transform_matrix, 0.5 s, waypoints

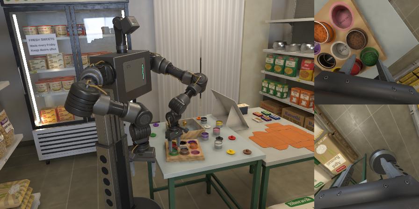R 401 -381 176, 0 0 -100, -93 -37 0, 80. L 342 58 70, 0 0 -100, -29 -96 0, 61. Camera 913 -1105 786, -48 82 -31, 87 49 -5
right matrix: 0.369 -0.930 0.000 0.401 -0.930 -0.369 0.003 -0.381 -0.002 -0.001 -1.000 0.176; gripper: 0.080
left matrix: 0.957 -0.292 0.002 0.342 -0.292 -0.957 0.001 0.058 0.001 -0.001 -1.000 0.070; gripper: 0.061

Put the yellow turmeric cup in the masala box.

right matrix: 0.368 -0.930 0.000 0.401 -0.930 -0.368 0.002 -0.381 -0.002 -0.001 -1.000 0.176
left matrix: 0.956 -0.292 0.000 0.384 -0.292 -0.956 0.001 0.239 -0.001 -0.001 -1.000 0.097; gripper: 0.067
